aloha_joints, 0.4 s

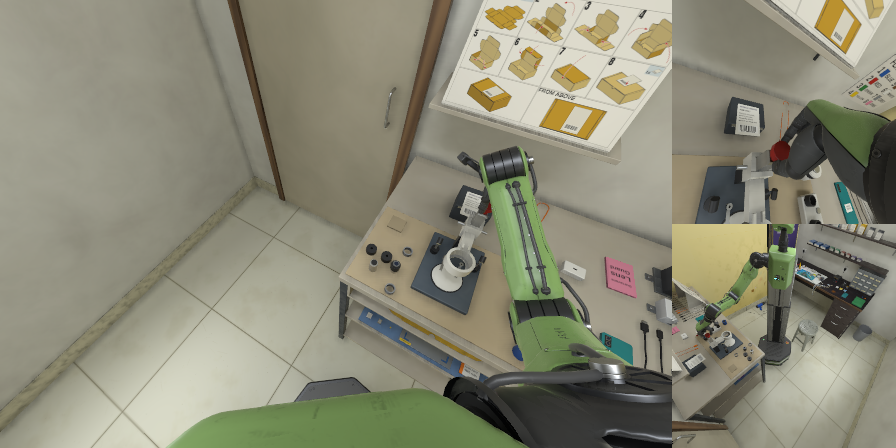R joints 21 34 94 -98 56, 524 -453 250, -2 -1 -100, 43 -90 1, 16, tips 14 25 125, 16 68 125, 7 44 70, -10 41 62. Torso joints 897. Base. Camera 121 -8 801, 57 -6 -82, -11 -99 0
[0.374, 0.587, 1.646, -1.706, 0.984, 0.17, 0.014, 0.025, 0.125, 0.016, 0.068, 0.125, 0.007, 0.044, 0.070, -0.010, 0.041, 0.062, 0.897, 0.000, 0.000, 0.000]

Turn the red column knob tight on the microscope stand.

[0.374, 0.588, 1.647, -1.707, 0.985, 0.24, 0.010, 0.021, 0.124, 0.020, 0.073, 0.125, 0.007, 0.044, 0.070, -0.010, 0.041, 0.063, 0.897, 0.000, 0.000, 0.000]
